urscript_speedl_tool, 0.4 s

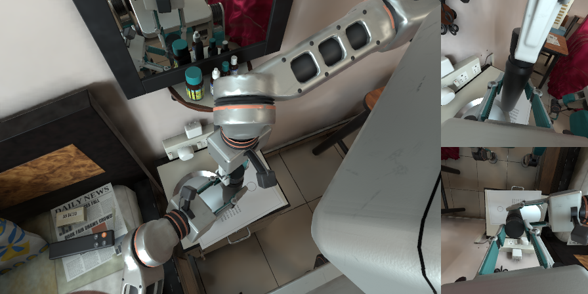R 30 545 202, 0 100 0, -77 0 -64, 45. L 30 648 203, 67 43 61, 68 0 -74, 50. Camera 816, 0 90 43, 100 0 0

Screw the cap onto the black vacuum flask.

speedl(in_tool([0.002, -0.001, 0.012, 0.00, 0.01, 0.00]), a=5) # right
rq_move(193) # right
speedl(in_tool([0.000, 0.000, 0.000, 0.00, 0.00, 0.00]), a=5) # left
rq_move(184) # left
